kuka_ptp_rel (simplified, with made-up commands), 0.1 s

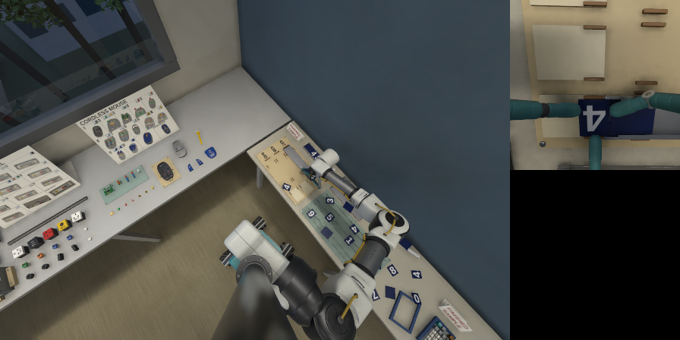R joints 73 11 -107 86 72 -67 30, 542 68 -15, 2 3 -100, 63 78 3, 38, tips 0 -25 168, 22 13 168, -22 13 167. Torso joints 453. Base. Camera 21 35 1144, 26 25 -93, 69 -72 0

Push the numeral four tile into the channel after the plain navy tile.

PTP_REL {A1 0.00, A2 -0.02, A3 0.00, A4 -0.06, A5 0.03, A6 0.01, A7 -0.03}
GRIP(30.7)
SET_thumb({thumb_x 0.0, thumb_y 1.6, thumb_z 0.0})
SET_index({index_x 2.8, index_y 1.3, index_z 0.0})
SET_middle({middle_x 1.6, middle_y -0.9, middle_z 0.0})
